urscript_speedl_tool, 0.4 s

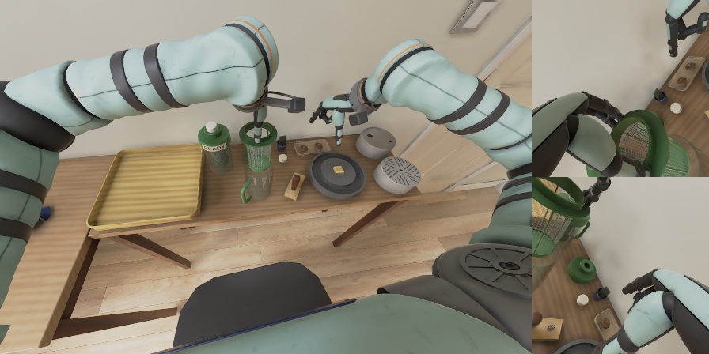R 159 309 361, 0 100 0, -53 0 85, 61, tips 13 -11 103, 13 89 104, 5 37 62. L -11 275 326, 0 100 -1, -5 -1 -100, 60, tips 13 -2 105, 18 -74 106, 3 -74 105. Base. Camera 564, 2 82 57, 100 -2 0

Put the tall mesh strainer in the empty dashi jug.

speedl(in_tool([0.000, 0.000, 0.000, 0.00, 0.00, 0.00]), a=5) # right
rq_move(63) # right
set_thumb([0.000, 0.000, 0.000]) # right
set_index([0.000, 0.000, 0.000]) # right
set_middle([0.000, 0.000, 0.000]) # right
speedl(in_tool([-0.001, 0.000, 0.084, 0.00, 0.00, 0.00]), a=5) # left
rq_move(114) # left
set_thumb([0.000, 0.000, 0.000]) # left
set_index([0.000, 0.000, 0.000]) # left
set_middle([0.000, 0.000, 0.000]) # left
set_base([0.000, 0.000, 0.000])
